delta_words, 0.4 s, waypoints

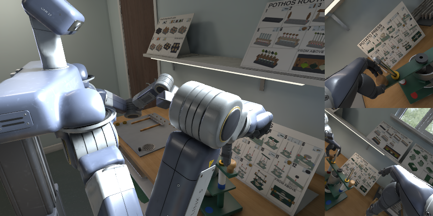R 155 235 386, 23 90 37, 63 -43 65, 96, tips 15 -12 123, 24 105 124, 7 106 126, -10 40 66, -21 39 60. L 108 416 812, 1 100 -3, -94 0 -33, 27, tips 15 -26 124, 24 -69 125, 6 -69 125, -10 -43 56, -22 -42 51. Base. Camera 675, -2 37 93, 100 6 0

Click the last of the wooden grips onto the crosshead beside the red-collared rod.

R right 0 close 1t500500500i500500500m500500500r500500499l500500500 L right 0 tipaway 0 open 14t500508500i500494500m500494500r500502504l500502503 B500500500
